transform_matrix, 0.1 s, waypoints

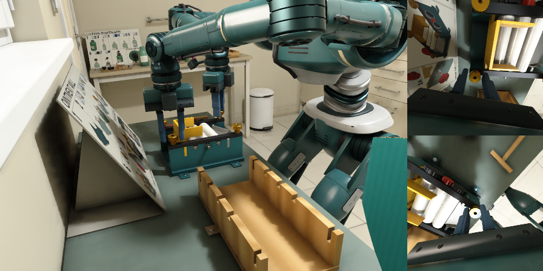R 325 -31 105, 0 0 -100, -65 -76 0, 23. L 492 94 105, 0 0 -100, -99 15 0, 33. Base. Camera 614 769 384, -26 -88 -38, -95 31 -6
right matrix: 0.762 -0.648 -0.001 0.325 -0.648 -0.762 -0.002 -0.031 0.000 0.002 -1.000 0.105; gripper: 0.023
left matrix: -0.148 -0.989 0.001 0.492 -0.989 0.148 0.002 0.094 -0.002 0.000 -1.000 0.105; gripper: 0.033
base: 0.000 0.000 0.000

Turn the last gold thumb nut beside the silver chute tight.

right matrix: 0.368 -0.930 -0.002 0.325 -0.930 -0.368 -0.001 -0.029 0.000 0.002 -1.000 0.105; gripper: 0.000
left matrix: 0.333 -0.943 0.000 0.491 -0.943 -0.333 0.002 0.095 -0.002 0.000 -1.000 0.105; gripper: 0.034
